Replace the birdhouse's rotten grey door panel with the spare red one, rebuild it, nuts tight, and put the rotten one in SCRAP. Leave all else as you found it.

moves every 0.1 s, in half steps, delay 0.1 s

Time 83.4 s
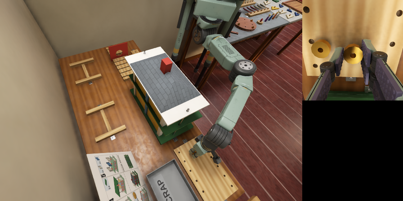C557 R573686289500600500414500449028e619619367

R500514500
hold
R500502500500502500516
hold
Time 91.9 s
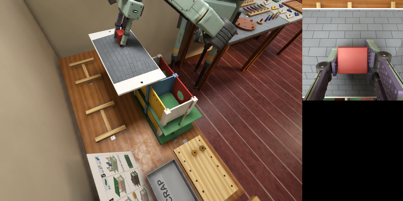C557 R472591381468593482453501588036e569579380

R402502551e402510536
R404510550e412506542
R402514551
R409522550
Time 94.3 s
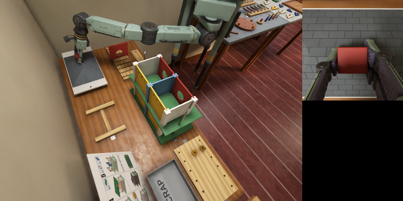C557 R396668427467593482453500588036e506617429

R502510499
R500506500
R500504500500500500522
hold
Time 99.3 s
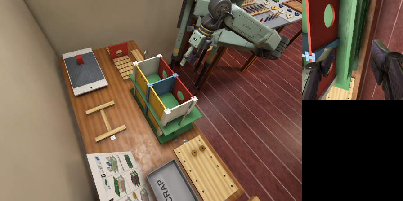C557 R556622381476596486579528555058e653601390

R511574475482512523500
R509560481484508518500
R505542487488506512500
R503524492494504507500
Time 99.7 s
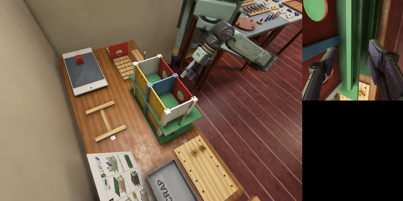C557 R559639375457587477576549542050e664628398

R503510497
R502504499498500501500
R500500500
hold
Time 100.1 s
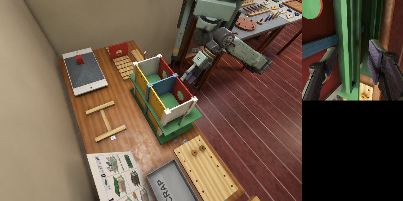C557 R559642374454585475575553539050e666634401

hold
hold
R497508497
R491518495
R483530492
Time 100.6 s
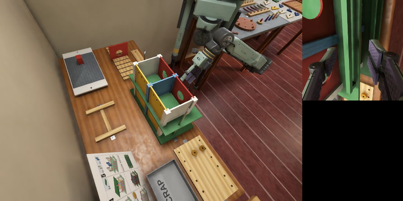C557 R559643374454585474575553539050e666635400

R479540488502498499500
R476546487
R476544487
R482534490
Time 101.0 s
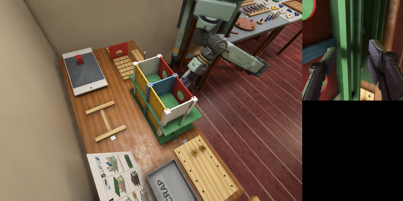C557 R554652371454585475575552540050e663639397

R490520493
hold
R498502501
R500500500500500500460
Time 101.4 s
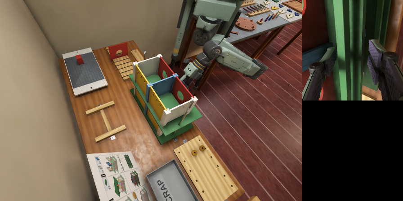C557 R552656370454585475575552540050e662640397

R500500500500500500460
R500500500500500500460
R500500500500500500460
R500500500500500500464
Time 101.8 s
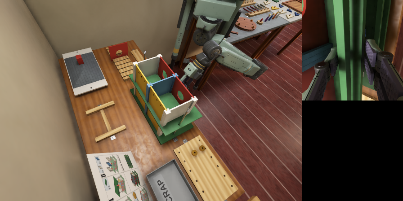C557 R552656370454585475575552540036e662640397

hold
hold
hold
hold
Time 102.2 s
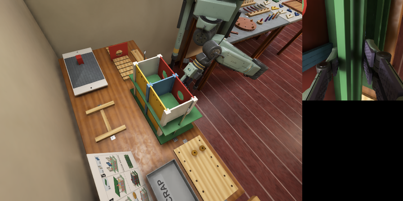C557 R552656370455586476576551541035e662639396

hold
R500498500
hold
hold
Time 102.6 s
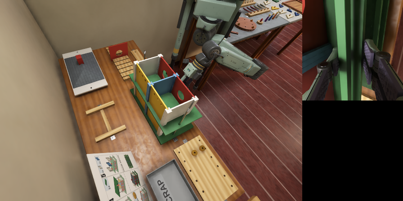C557 R552657370456587476576550541034e661639396

hold
hold
R500492500
hold
hold
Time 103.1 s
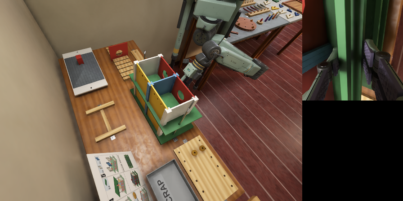C557 R552657370457587476577549541034e661638395

hold
R500486500
R500474500
R500458500
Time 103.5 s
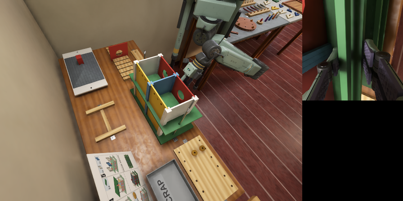C557 R552655370457587476577549541034e661637395

R503440501
R503434501
R500434500
R500434500497500503500
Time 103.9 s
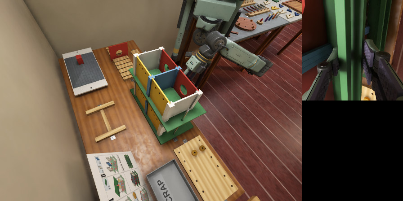C557 R552644370457587476577549541034e660630393

R500432500
R500432500
R500434500
R500432500
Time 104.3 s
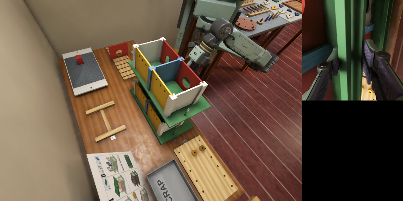C557 R552628370458588476577548541034e657618390

R500436500
R500432500498500505500
R500432500
R498436501
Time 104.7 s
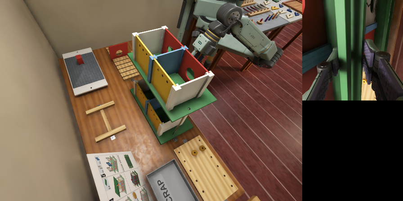C557 R552616370458588477577548542034e655611389

R497440499
R484450494
R469464490
R451482485
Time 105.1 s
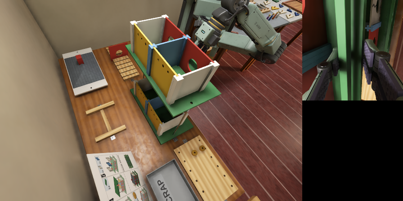C557 R548605369458588477577548542034e649601387

R435494479497500503500
R420498473
R411498472
R408498471
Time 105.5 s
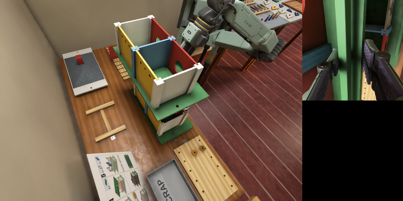C557 R532605363460589478578546542034e636594380

R407500470
R410500471
R407500470496500506500
R408498471
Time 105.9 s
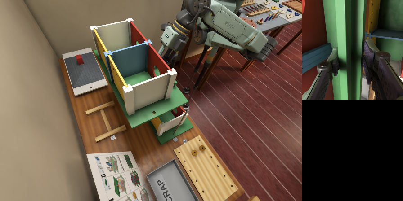C557 R511606356460589478578545543034e618589374

R408498471e417516472
R410500471e413532469
R409506469
R410514471496500506500
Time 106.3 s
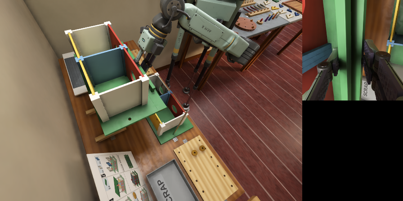C557 R494607351460589478578545543034e602591370

R415526473496500506500
R423542476
R435560479496500506500
R453572484
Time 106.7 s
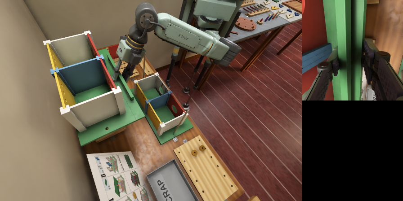C557 R474618345461590478579544543034e582595369

R467578491
R482580495
R493584499
R500582500
